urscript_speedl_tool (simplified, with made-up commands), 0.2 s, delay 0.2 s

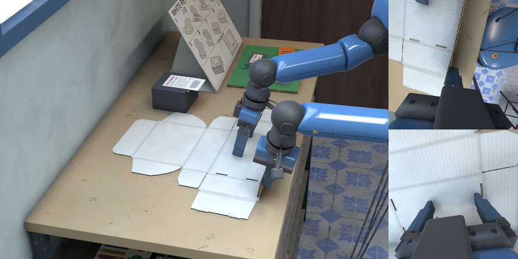R 115 958 1515, -21 98 7, 32 0 95, 94. L 161 927 1288, -13 95 27, 94 21 -28, 0. Base. Camera 976, -1 52 86, 100 2 0

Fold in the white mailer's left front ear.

right: speedl(in_tool([0.000, 0.000, 0.000, 0.00, 0.00, 0.00]), a=5)
right: rq_move(0)
left: speedl(in_tool([0.067, -0.135, 0.030, -0.09, -0.01, 0.01]), a=5)
left: rq_move(252)
set_base([0.000, 0.000, 0.00])
